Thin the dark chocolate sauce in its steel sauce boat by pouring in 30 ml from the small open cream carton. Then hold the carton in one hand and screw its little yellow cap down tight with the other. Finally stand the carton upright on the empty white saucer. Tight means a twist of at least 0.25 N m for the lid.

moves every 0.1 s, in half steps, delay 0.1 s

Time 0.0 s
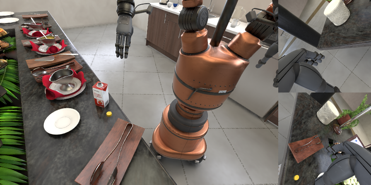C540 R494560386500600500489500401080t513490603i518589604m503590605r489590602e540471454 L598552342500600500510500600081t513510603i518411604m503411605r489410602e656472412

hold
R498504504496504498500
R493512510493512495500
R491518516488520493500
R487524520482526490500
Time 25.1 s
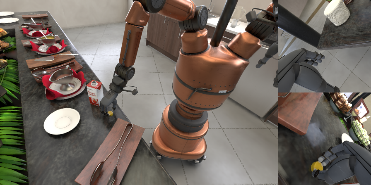C540 R475636376500600500428500430019t513521605i518553605m504553606r489547603e513519409 L598552342500600500510500600081t513510603i518411604m503411605r489410602e656472412

R496454505i500496499m500496499r500499500
R493428506t500505499i500497499m500496499
R492412509t500504499i500497499m500497499r500498500
R489402510t500505499i500496499m500497499
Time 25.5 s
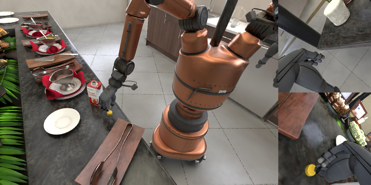C540 R474627376500600500428500430007t514530603i518549604m504549605r489546603e514511413 L598552342500600500510500600081t513510603i518411604m503411605r489410602e656472412

R492418509t499500502i500499501m500497501r500496500
R496458505i500499501m500497501
Rt499499502i500499501m500497501
Rt500504500i500497500m500496500
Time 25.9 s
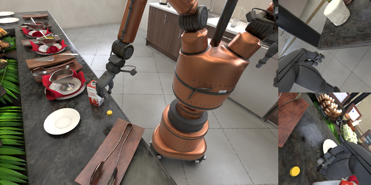C540 R473612378500600500428500430002t513531604i518547605m504546605r489543603e517499420 L598552342500600500510500600081t513510603i518411604m503411605r489410602e656472412

R500506500t500492500i500507501m500511500r500510500
R504522500t500481500i500520500m500522500r500520500
R507540499
R507552499r501511500
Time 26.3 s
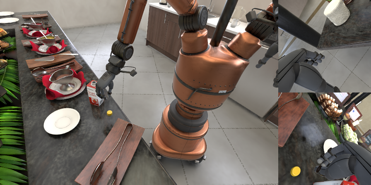C540 R473614378500600500428500430014t513526605i518552606m504553605r489550603e517501419 L598552342500600500510500600081t513510603i518411604m503411605r489410602e656472412

R505556498r500508499
R505554498i500502500
R507548499
R504542500r500502500
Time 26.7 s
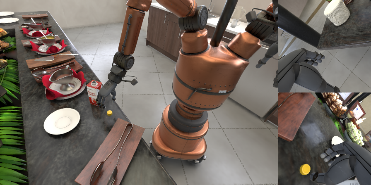C540 R474625377500600500428500430040t513513605i518565605m504566605r489564602e514509414 L598552342500600500510500600081t513510603i518411604m503411605r489410602e656472412

R502538501
R502532501
R503526499
R500518500
